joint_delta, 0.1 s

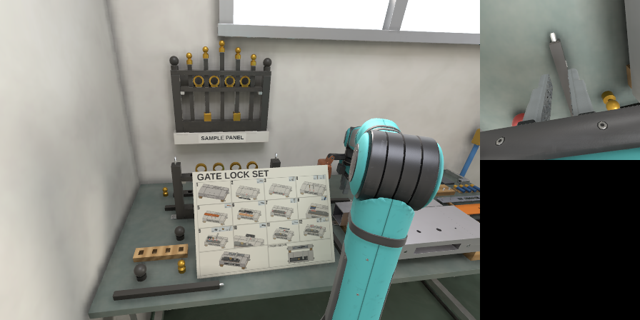R joints 49 5 104 1 70 -113, 479 -481 66, 1 0 -100, -89 45 -1, 22. Base. Camera -70 323 615, 78 -44 -44, -47 -88 3

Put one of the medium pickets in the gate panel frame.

R503506499497503474500
